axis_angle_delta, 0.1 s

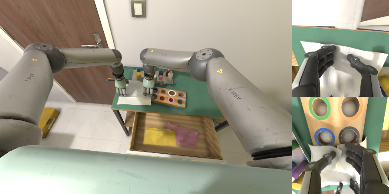R 605 28 848, -1 -1 -100, -100 10 1, 24, tips 0 -20 144, 23 21 147, 0 22 146, -23 21 147. L 609 219 821, -1 -1 -100, 100 -2 -1, 34, tips 0 26 145, 23 -20 146, 0 -25 147, -23 -25 147. Base. Head 5 56. Camera 127 8 1491, 55 5 -83, 9 -100 0

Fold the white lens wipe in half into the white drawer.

right position: 0.0 0.0 -0.2; gripper: 2.5; thumb: 0.0 -0.1 0.1; index: 0.0 0.0 0.0; middle: 0.0 0.0 0.0; ring: 0.0 0.0 0.0
left position: 0.3 -0.1 0.1; rotation: -0.12 0.12 -0.99 0.5; gripper: 3.9; thumb: 0.0 0.4 0.0; index: 0.0 -0.9 0.0; middle: 0.0 -0.4 0.0; ring: 0.0 -0.4 0.0
base: 0.0 0.0 0.0
